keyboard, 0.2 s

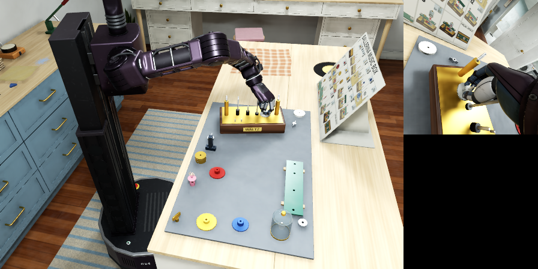R 214 749 1039, 0 100 0, 68 0 -73, 9, tips 13 29 105, 20 51 105, 5 51 105, -8 36 47, -18 35 43. Base. Camera 1704, -3 64 77, 100 5 0

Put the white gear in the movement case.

> x1 thumb 0 -16 5 index 2 9 3 middle 1 9 3
